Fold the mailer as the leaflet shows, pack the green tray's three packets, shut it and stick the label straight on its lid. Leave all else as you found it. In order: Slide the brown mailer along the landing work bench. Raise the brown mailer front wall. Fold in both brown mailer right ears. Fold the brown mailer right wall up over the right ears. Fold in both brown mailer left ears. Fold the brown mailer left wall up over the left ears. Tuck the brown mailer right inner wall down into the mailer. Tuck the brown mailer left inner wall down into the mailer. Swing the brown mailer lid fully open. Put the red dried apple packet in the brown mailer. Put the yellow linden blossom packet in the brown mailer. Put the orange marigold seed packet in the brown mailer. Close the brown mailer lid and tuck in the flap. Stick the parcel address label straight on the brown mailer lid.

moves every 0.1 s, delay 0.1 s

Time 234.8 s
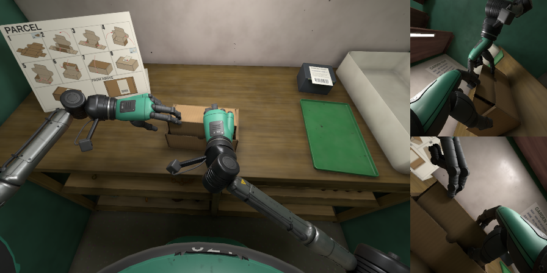C555 R507604336515579559487443581048t514513624i523578625m506574625r490541564l479540558e574597243 L469602335553581524416553508080t515501624i523406625m507406626r490460566l478461559e396581251 E503550

R504483491t500497500i500504500m500504500 L500503498498500501500
R517484490503500503500t500497500i500505500m500508500r500500501l501500501e520495492 L500507495496499504500m500501500e494494499
R537490493506499506500r500500502e542487483 L499512492494497507500
R551494495509499507500l500500502e556479474 L500516490492495509500
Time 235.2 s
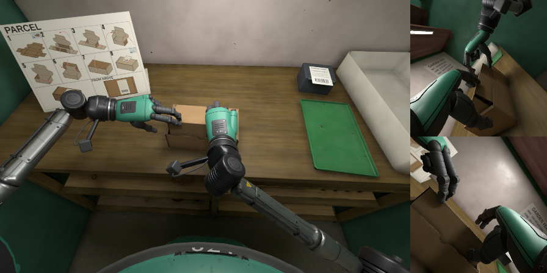C555 R509598332514579560488441580056t515510624i523582625m507580625r490541563l479540557e577596241 L469604334551583522414551505081t515501624i523406625m506405625r490460566l478461559e395580251 E503550

R555496495510499508500m500502500e557472471 L500519490490494511500
R554496496510499508500r500499501 L500517492491495511500
R554497496509499508500 L499514496494496509500m501502500
R547497497508499507500 L500509498497498505500m501503500
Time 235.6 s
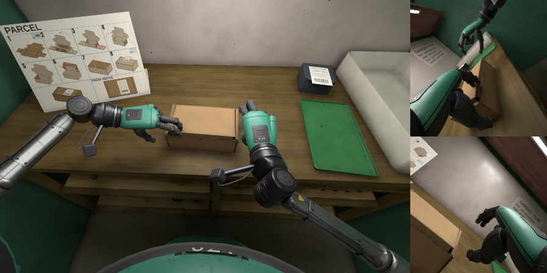C555 R530596331505571570494430572060t514509624i524584625m507584625r490541565l478540559e599585230 L468611330537592515408538493081t515501624i523406625m506404625r490460566l478461559e391576250 E503550

R538498497507499506500 L500505499
R524498498 L500497500m501504500
R510499500502500501500 L500490500
R502499501 L495480506499499501500m501502500
